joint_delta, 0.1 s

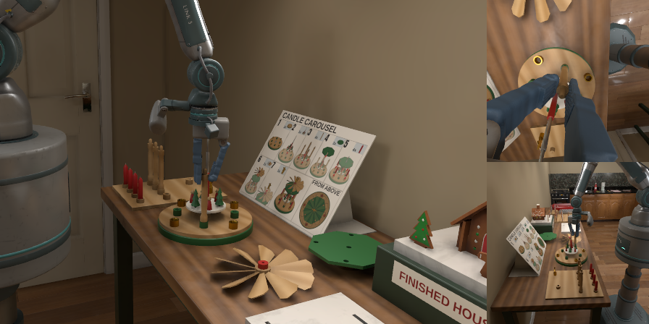R joints 23 37 122 2 21 -77, 442 -174 142, 0 1 -100, -79 61 1, 16. Torso joints 375. Base. Camera -234 -1080 481, 64 72 -25, 75 -66 5

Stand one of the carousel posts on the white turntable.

R500499500501502500517 B500500500
